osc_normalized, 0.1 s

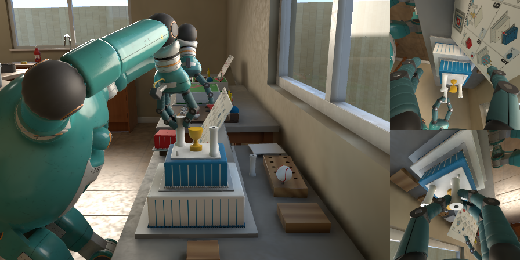R 416 -191 267, 14 29 -95, -91 41 -1, 9, tips 0 -14 145, 12 13 146, -12 12 147. L 428 97 270, 4 -42 -91, 100 10 0, 126, tips 0 73 145, 12 -71 146, -12 -71 146. Base. Camera 474 -1049 474, -2 97 -26, 100 2 -2

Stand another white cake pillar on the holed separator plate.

[-0.010, 0.001, 0.001, 0.000, 0.000, 0.000, 1.00, 0.000, 0.000, 0.000, 0.000, 0.000, 0.000, 0.000, 0.000, 0.000, 0.000, 0.000, 0.000, 0.000, 0.000, 0.000, -1.00, 0.000, 0.000, 0.000, 0.000, 0.000, 0.000, 0.000, 0.000, 0.000, 0.000, 0.000, 0.000]
